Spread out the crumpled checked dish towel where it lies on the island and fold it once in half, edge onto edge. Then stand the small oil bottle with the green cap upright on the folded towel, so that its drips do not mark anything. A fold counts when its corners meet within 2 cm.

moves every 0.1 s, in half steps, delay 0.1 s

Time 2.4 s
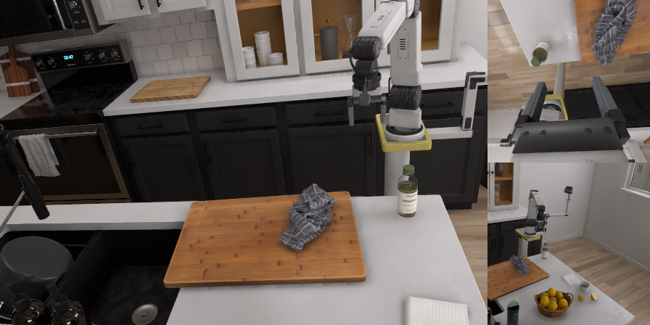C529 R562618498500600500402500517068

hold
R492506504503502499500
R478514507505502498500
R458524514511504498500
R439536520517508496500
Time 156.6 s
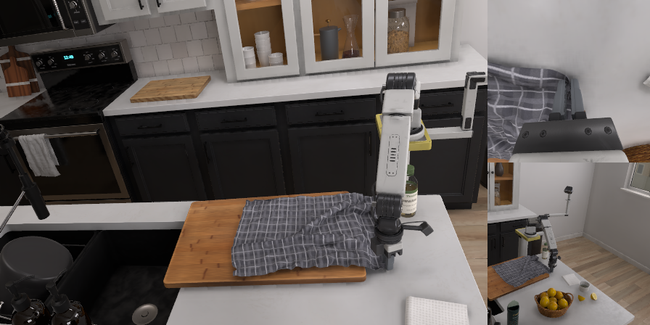C529 R562700449500600500521500402006

hold
R500502500500502500500
R500502500500500500500
hold
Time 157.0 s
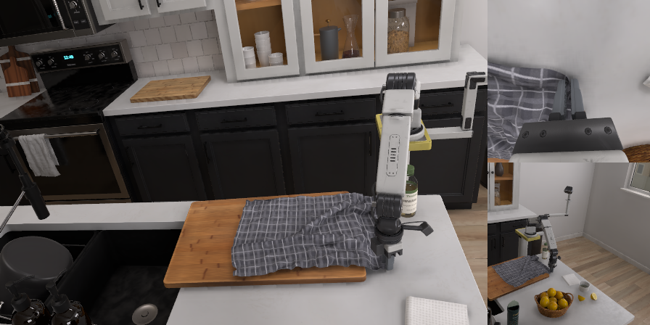C529 R562700449500600500521500402006

hold
R500500500500502500500
R503492497
R507484492500502500490
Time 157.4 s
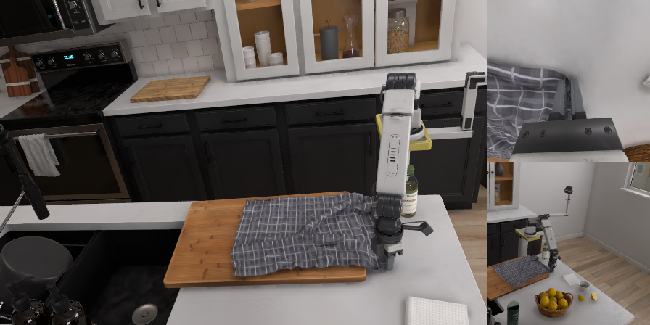C529 R562700449500600500521500402006

R514480480
R518484468
R525492462
R525498462
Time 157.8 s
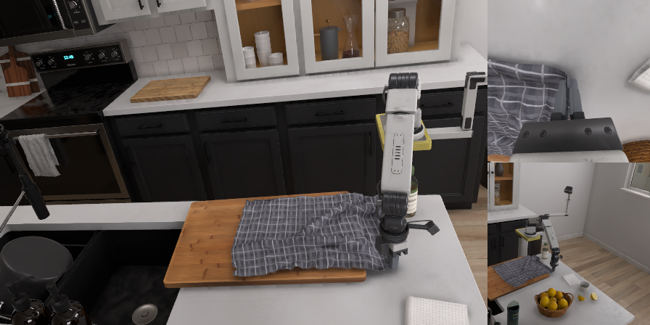C529 R565697445500600500520500402003

R520500469
R515500478
R507500488
hold
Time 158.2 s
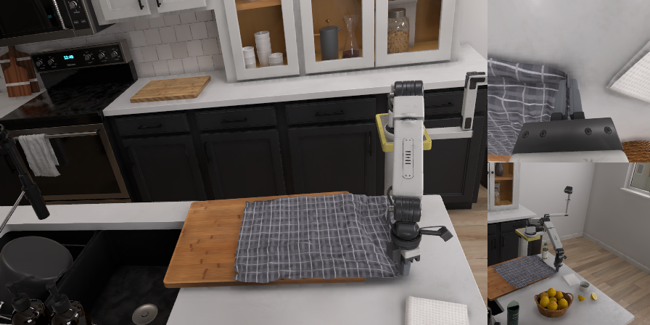C529 R569696438500600500520500402003

hold
hold
R499484504500502500500
R495466507500506500500
R491444512500510500500
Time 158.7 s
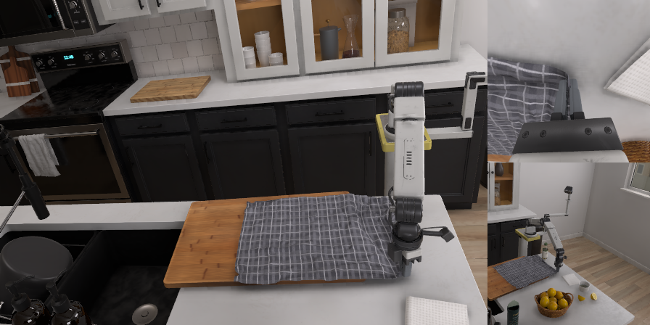C529 R569694439500600500519500402003

R489426517500512500500
R486410525500514500500
R484400530500518500500
R483400539501522498500
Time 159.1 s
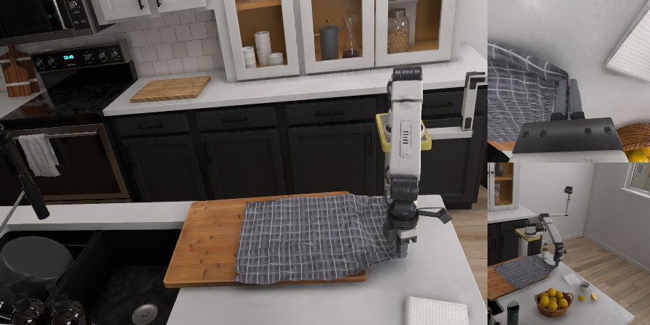C529 R567680442500600500511500401003

R480406548501526498500
R478414558499532497500
R477420566499536497500
R476424574500538496500
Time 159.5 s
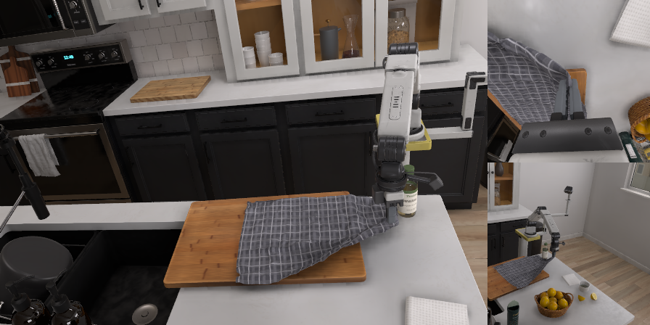C529 R562658454501600499489499401003

R477430579500538496500
R481440585500540496500
R487454591500544494500
R497474599500550489500
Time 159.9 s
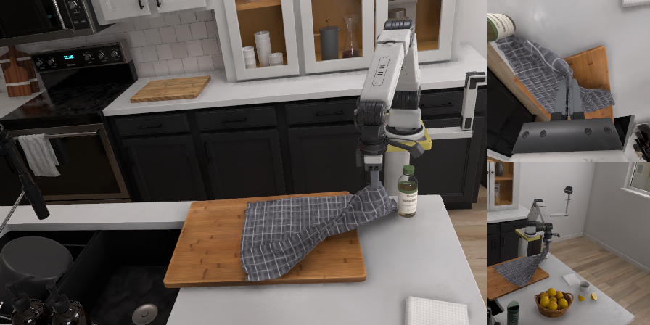C529 R558644472504600497460499408003

R508494603499554485500
R515514602500554483500
R521530598499552480500
R528544591499552480500
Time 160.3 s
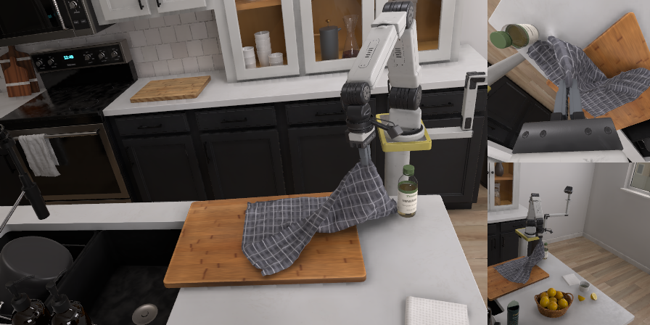C529 R559643491512599494432504427003

R533556583498550482500
R537568572498540482500
R540578560497530480500
R543584546497526480500
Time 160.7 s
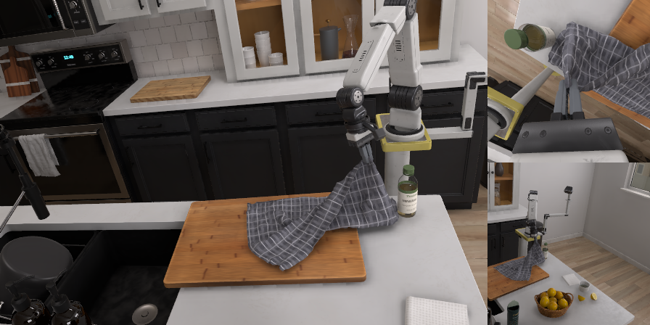C529 R566655508522596486412514455003

R542588535496524482500
R537582527497520484500
R531574520497516486500
R526568512498512489500
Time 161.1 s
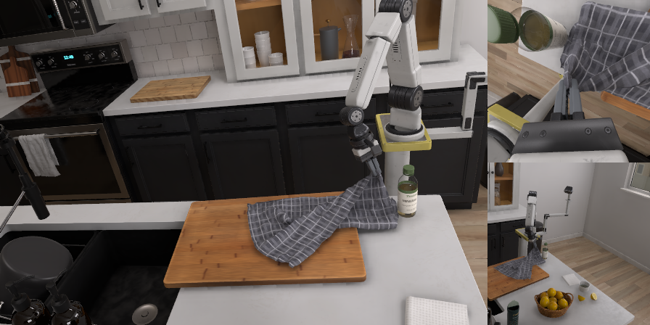C529 R576675517533592478408527472003

R521562508497510490500
R516548504496508492500
R510534502498506493500
R504518500
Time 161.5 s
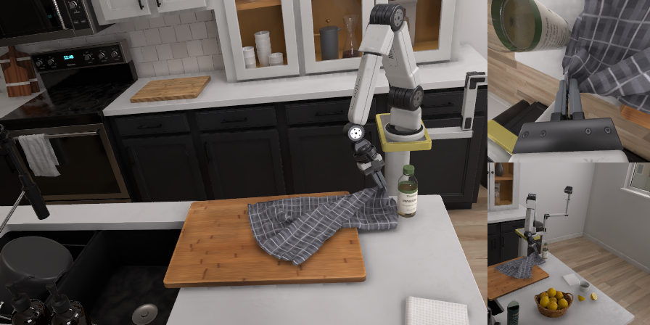C529 R579686519537589473408532477003

hold
hold
R500500500
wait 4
R498488495499496502500
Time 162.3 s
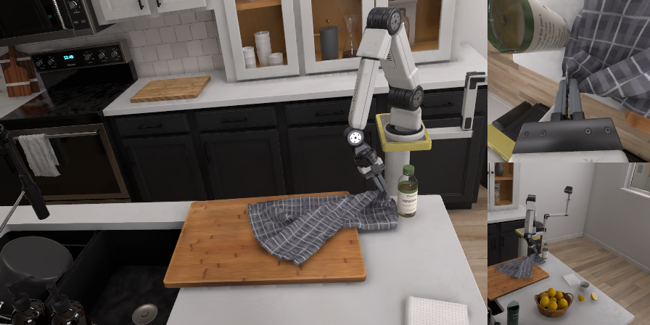C529 R580688519539588473408533478003

R492472486499490504500
R487452478496484505500
R483436470496478505500
R481422461495472507500
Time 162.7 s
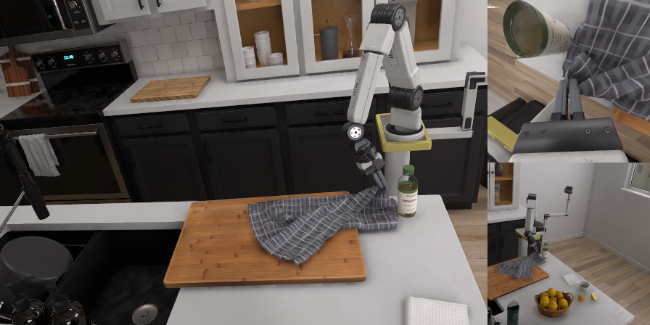C529 R578679514538589475410530467003

R480416452493468508500
R480422439492462510500
R482432427491456512500
R486444418491454514500
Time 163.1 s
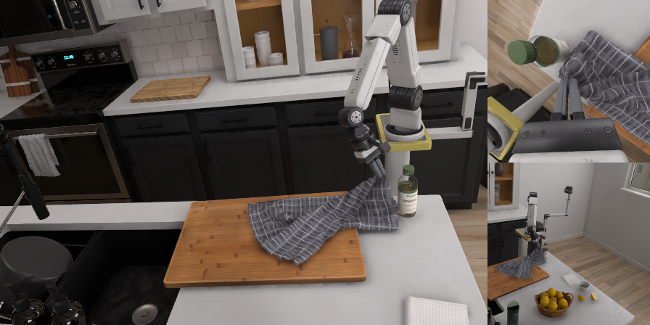C529 R573662502538591481421521442003

R487456410489454513500
R489474404491456514500
R490492400492458516500
R493508399494462517500
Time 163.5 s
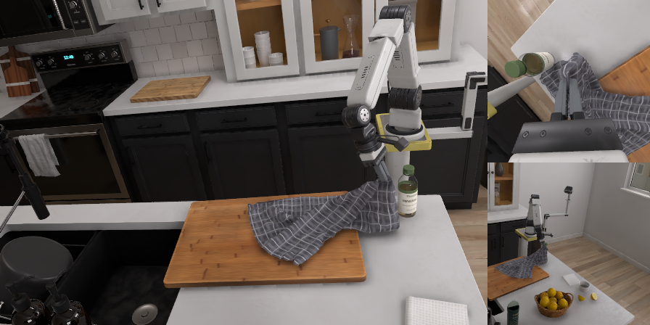C529 R571656484534593487440510420003

R497518411494468515500
R505516470493482506500
R511508534493496495500
R514502578494506487500
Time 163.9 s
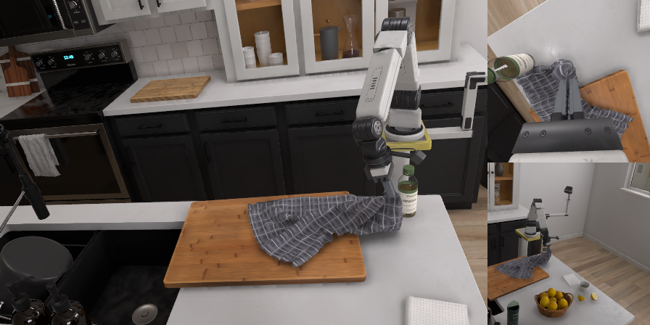C529 R571659474530595488455503411003

R517504596497512484500
R519516599499516487500
R517530596500520489500
R516544589500524494500
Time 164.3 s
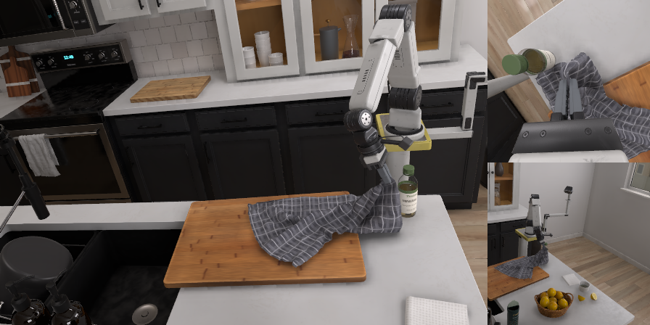C529 R575661492537591483448505415003

R517552581500524496500
R515556568499520497500
R515556552500516500500
R514558542501514503500
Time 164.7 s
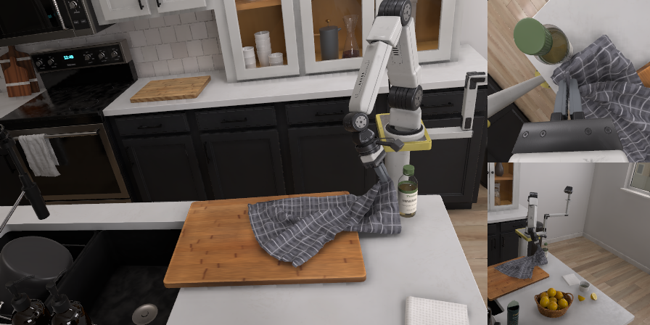C529 R579674509536590476434507425003

R513558535501512503500
R512558530500510504500
R514556526500510504500
R511546521500508504500
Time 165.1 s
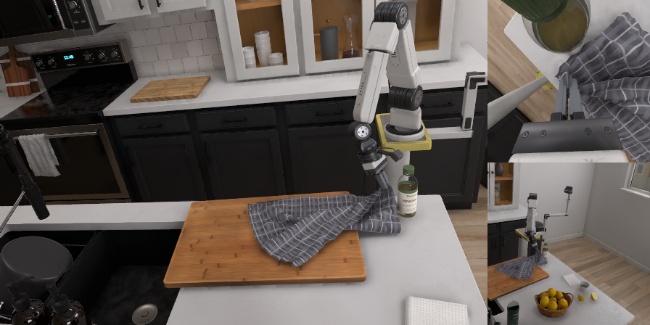C529 R581686516532591473428505431003

R508534514499506502500
R504516506
R501504503
R500500500
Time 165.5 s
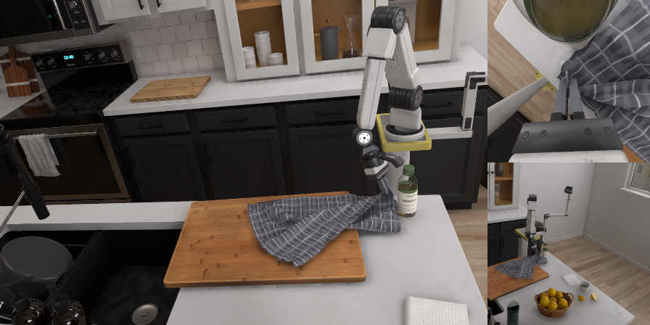C529 R583691518530591472426504433003

hold
hold
R504506501
R507516503502502501500
R511522506503504499500
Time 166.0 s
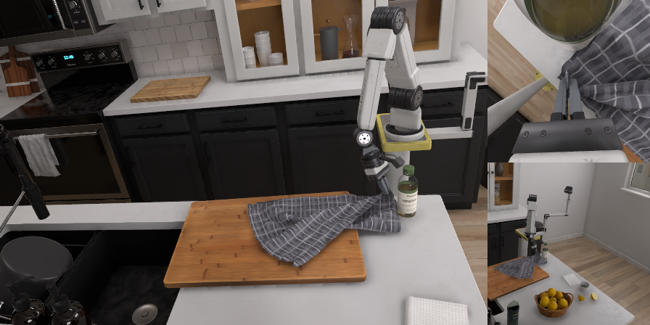C529 R583692518530591472426504433003

R512522507501504498500
R511520506
R509516505500502500500
R506510502
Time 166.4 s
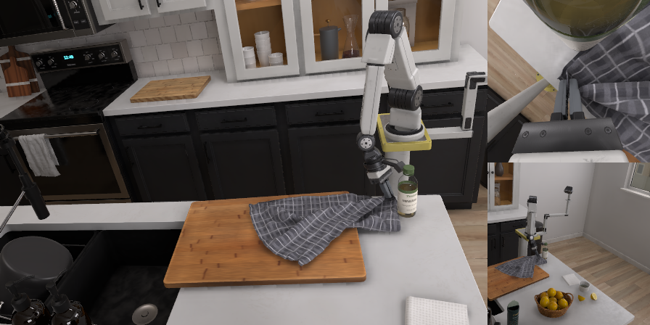C529 R585697520530591472425505435003

hold
R500500500
hold
R500500500500502500514
R500498500
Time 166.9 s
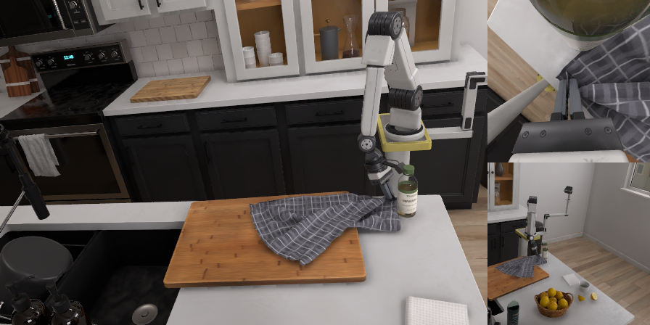C529 R586697520530591472424505435003

hold
hold
R500498500
R497488503
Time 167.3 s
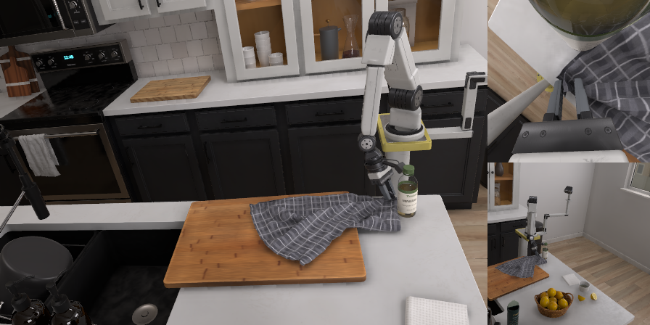C529 R586697520530591472424505435017

R494476504502500501506
R485460505504500501500
R475448504507500505506
R467448498510498508500
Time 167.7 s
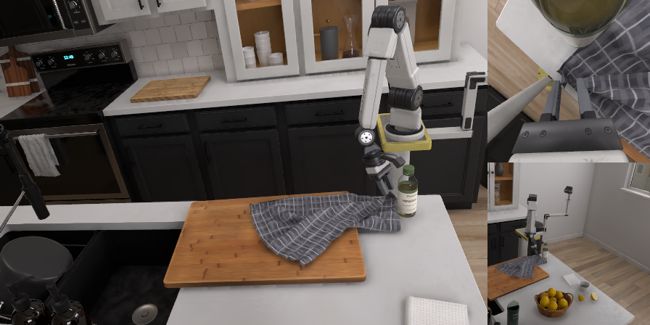C529 R583690520529592474424506436028

R462456492513498511503
R469468493511500511500
R479478494508500507500
R488488498505500504500
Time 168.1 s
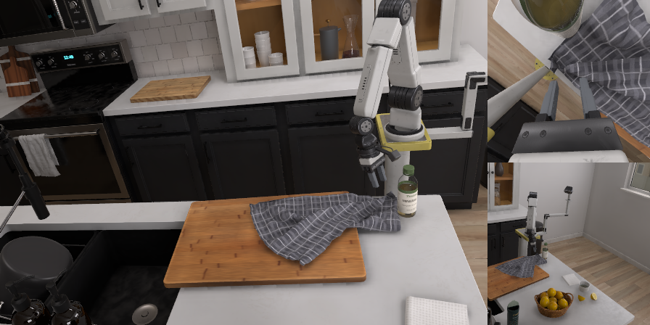C529 R576681519522596482424505435031

hold
hold
hold
R491494490500512500500
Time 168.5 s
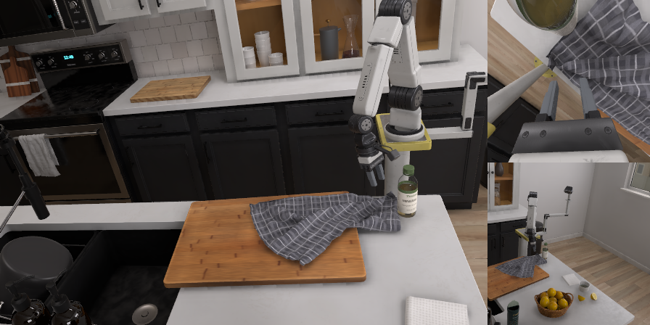C529 R576681519521596483424505435031

R477488481502524501503
R461478468502540501500
R449470460504556501503
R441466452503566503500
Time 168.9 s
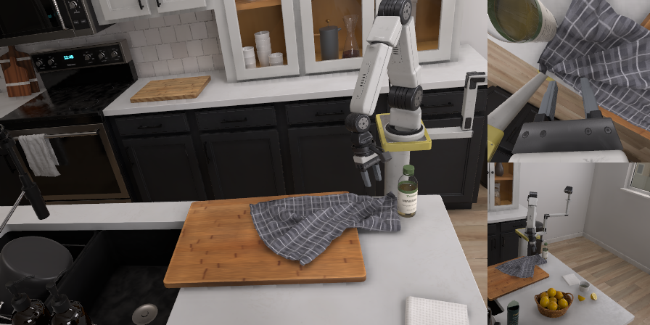C529 R570677514517596480411506454036

R436464448503568503503
R433466450503570503500
R435472450503570503500
R436478448504570501500
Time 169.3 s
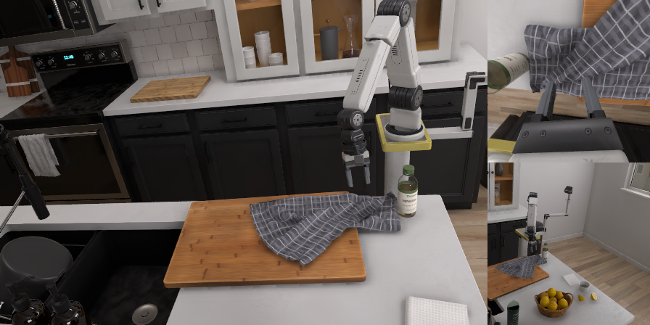C529 R556670504503597477400504503039

R430482442502572501500
R423490437498572499500
R420502434493568497503
R421512432489562494500
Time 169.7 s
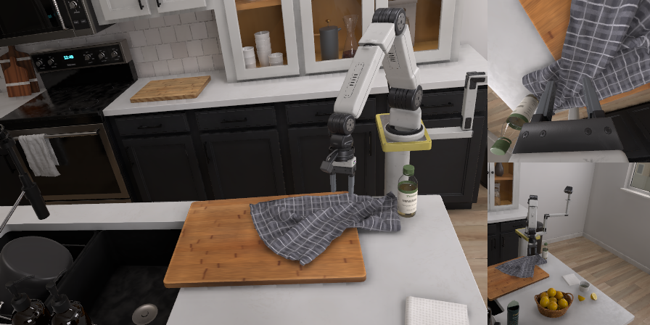C529 R540667491492597479415504552040

R425522433488556493500
R426528434489554496500
R426530434489554496500
R427528432489554496500
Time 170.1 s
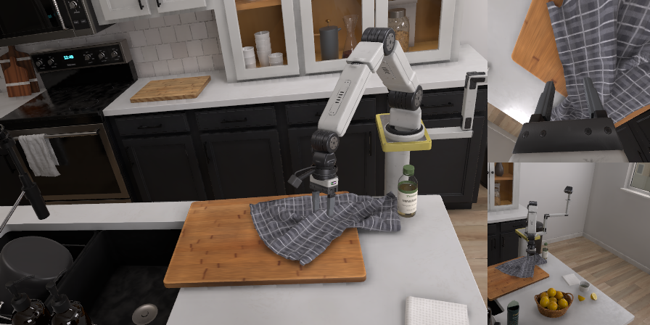C529 R522673475486596475447514584042

R426528434488554493500
R429528437489552494500
R436526444491548497500
R447520453490540498500
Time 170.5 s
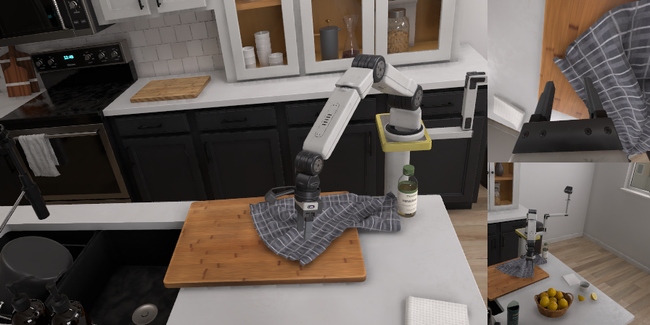C529 R509678463481595475479521595042

R461514466493528497500
R476508478496516499500
R489504489498508499500
hold
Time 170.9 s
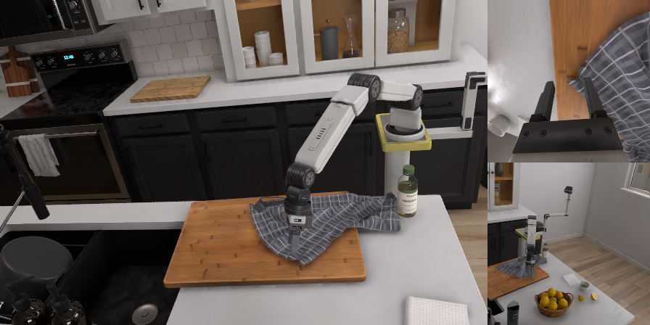C529 R501681456477594475498525597042

hold
R503508497509498503500
R508518490519496507494
R514532486528494510500
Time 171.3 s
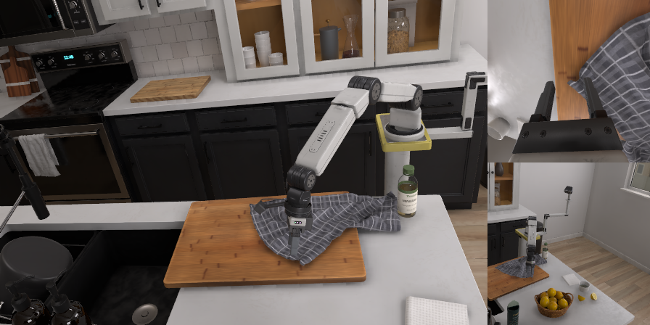C529 R502682455476595479496521598042

R514538486534494513500
R511540487526496510500
R506538489513498505500
R501536496
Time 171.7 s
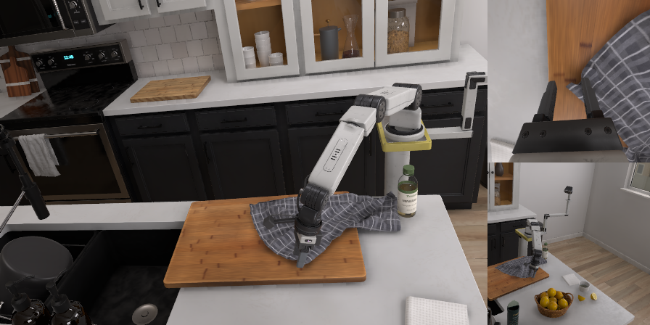C529 R504691453470595497492501600036

R503530499502498501485
R500518500
R501506498500496500476
R500504500500498500500
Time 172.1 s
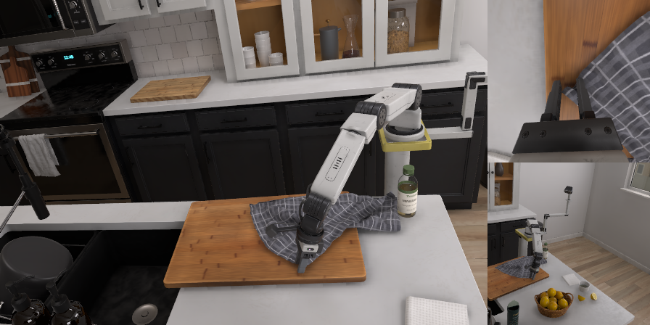C529 R504695452469595497491500600013

R500502500500502500495
R500502500500500500495
R502504501500498500495
R502502501500500500500
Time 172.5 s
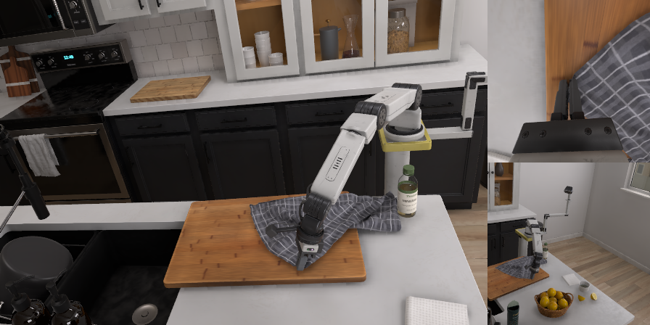C529 R504695452469595497490500600002

R500502500500502500500
hold
R500502500499498497500
R500502500499500497500
